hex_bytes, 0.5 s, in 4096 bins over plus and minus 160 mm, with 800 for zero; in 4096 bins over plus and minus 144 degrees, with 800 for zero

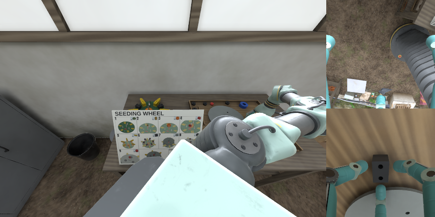R 606 583 442, 0 100 0, -83 -1 -56, 46, tips 0 -31 147, 27 15 146, -26 16 147. L -486 238 77, 0 100 0, 64 0 77, 142, tips 0 82 147, 71 -41 147, -71 -41 147. Base. Head -50 46. Camera 1447, 0 72 69, 100 0 0

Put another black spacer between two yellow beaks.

800800800800800800CCC8008838017AD7D38018687BF801800800800800800800000800800800800800800800800800800800800800800
